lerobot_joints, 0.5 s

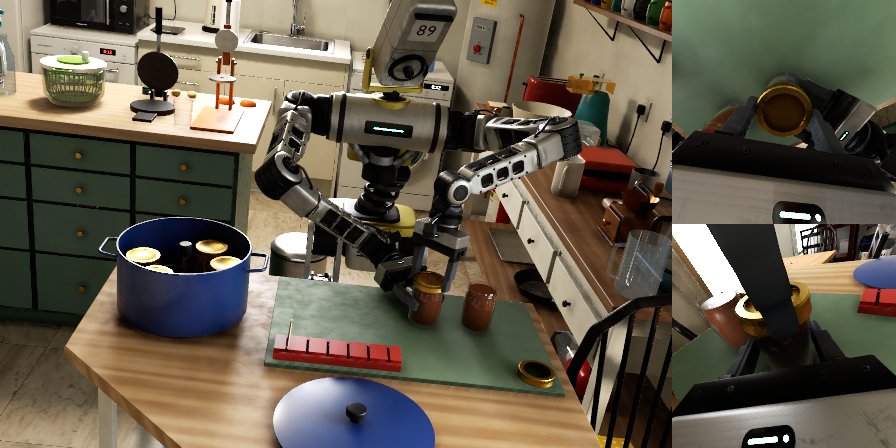R joints 78 8 -127 104 -23 -68 -60, 448 105 59, 79 57 -22, 59 -81 0, 66. L joints 108 30 -117 102 -80 65 24, 449 105 113, 7 -6 -100, -68 -74 0, 72. Torso joints 447. Base. Camera 1859 -167 817, -92 4 -39, -1 99 12
{"right_j1.pos": 78.3, "right_j2.pos": 7.8, "right_j3.pos": -126.8, "right_j4.pos": 104.2, "right_j5.pos": -23.0, "right_j6.pos": -67.7, "right_j7.pos": -59.5, "right_grip.pos": 60, "left_j1.pos": 108.3, "left_j2.pos": 30.4, "left_j3.pos": -117.1, "left_j4.pos": 102.0, "left_j5.pos": -79.7, "left_j6.pos": 65.3, "left_j7.pos": 24.0, "left_grip.pos": 65, "t1.pos": 447.1, "forward.pos": 0.0, "left.pos": 0.0, "turn_left.pos": 0.0}

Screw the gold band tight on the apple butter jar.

{"right_j1.pos": 78.4, "right_j2.pos": 7.8, "right_j3.pos": -126.7, "right_j4.pos": 104.1, "right_j5.pos": -23.0, "right_j6.pos": -67.6, "right_j7.pos": -59.5, "right_grip.pos": 55, "left_j1.pos": 103.7, "left_j2.pos": 31.0, "left_j3.pos": -112.4, "left_j4.pos": 97.5, "left_j5.pos": -76.5, "left_j6.pos": 70.1, "left_j7.pos": -44.2, "left_grip.pos": 57, "t1.pos": 446.9, "forward.pos": 0.0, "left.pos": 0.0, "turn_left.pos": 0.0}
